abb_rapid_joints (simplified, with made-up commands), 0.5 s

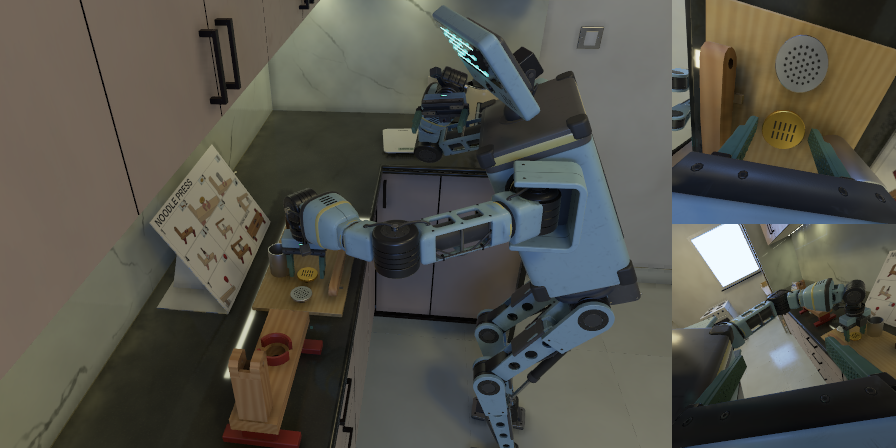R joints 84 18 -22 143 -96 79 30, 304 -1 353, 9 96 -27, 98 -14 -16, 110. L joints 112 39 -91 77 88 -86 -45, 597 270 35, 0 0 -100, 99 11 0, 70. Torso joints 416. Base. Camera 209 1350 931, 23 -81 -55, -97 -25 -3
T_ROB_R: MoveAbsJ [84.1,18.1,-21.8,143.2,-95.8,79.3,29.5], v10, fine, tool0;
T_ROB_R: g_MoveTo 110.0;
T_ROB_L: MoveAbsJ [111.7,38.9,-91.3,77.4,87.7,-85.5,-44.9], v10, fine, tool0;
T_ROB_L: g_MoveTo 70.0;
Set_torso [415.6];
Set_base [0.0,0.0,0.0];

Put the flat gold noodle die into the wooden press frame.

T_ROB_L: g_MoveTo 44.8;
